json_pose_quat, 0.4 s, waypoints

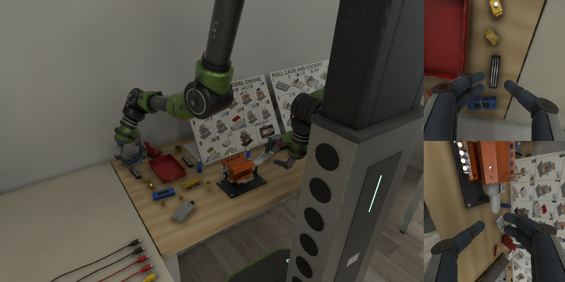R 155 18 906, 71 4 -70, 70 2 71, 30, tips 0 -24 146, 12 23 146, -12 22 146. L 478 423 842, 0 0 -100, -14 99 0, 30, tips 0 25 145, 12 -23 146, -12 -23 146. Base. Camera -440 581 1421, 76 -42 -50, -49 -87 -3
{"right": {"position": [0.155, 0.018, 0.906], "rotation": [0.264, 0.640, 0.664, 0.282], "gripper": 0.030, "thumb": [0.000, -0.024, 0.146], "index": [0.012, 0.023, 0.146], "middle": [-0.012, 0.022, 0.146]}, "left": {"position": [0.478, 0.423, 0.842], "rotation": [0.000, 0.072, -0.997, 0.000], "gripper": 0.030, "thumb": [0.000, 0.025, 0.145], "index": [0.012, -0.023, 0.146], "middle": [-0.012, -0.023, 0.146]}, "base": [0.000, 0.000, 0.000]}

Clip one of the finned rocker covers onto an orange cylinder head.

{"right": {"middle": [-0.012, 0.023, 0.146]}, "left": {"position": [0.478, 0.423, 0.796], "index": [0.012, -0.022, 0.146]}}
